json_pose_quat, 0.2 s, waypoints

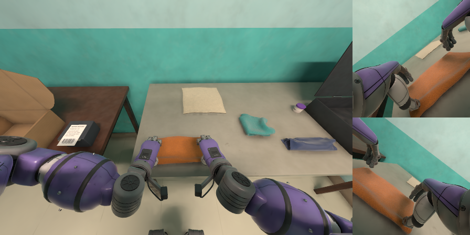R 381 -105 51, 37 3 -93, 92 13 37, 52, tips 15 14 124, 21 80 126, 4 80 125, -12 81 121. L 375 80 53, 37 -3 -93, -92 12 -37, 52, tips 15 -13 124, 21 -80 125, 4 -80 125, -13 -80 122. Base. Head 0 49. Camera 161 0 520, 66 0 -75, 0 -100 0
{"right": {"position": [0.381, -0.105, 0.051], "rotation": [0.130, 0.648, 0.739, 0.134], "gripper": 0.052, "thumb": [0.015, 0.014, 0.124], "index": [0.021, 0.080, 0.126], "middle": [0.004, 0.080, 0.125], "ring": [-0.012, 0.081, 0.121]}, "left": {"position": [0.375, 0.080, 0.053], "rotation": [0.132, -0.650, 0.736, -0.134], "gripper": 0.052, "thumb": [0.015, -0.013, 0.124], "index": [0.021, -0.080, 0.125], "middle": [0.004, -0.080, 0.125], "ring": [-0.013, -0.080, 0.122]}, "base": [0.000, 0.000, 0.000], "head": [0.001, 0.852]}

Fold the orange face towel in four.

{"right": {"position": [0.401, -0.104, 0.057], "rotation": [0.103, 0.597, 0.788, 0.111]}, "left": {"position": [0.380, 0.080, 0.057], "rotation": [0.105, -0.600, 0.785, -0.111], "middle": [0.004, -0.081, 0.125]}}
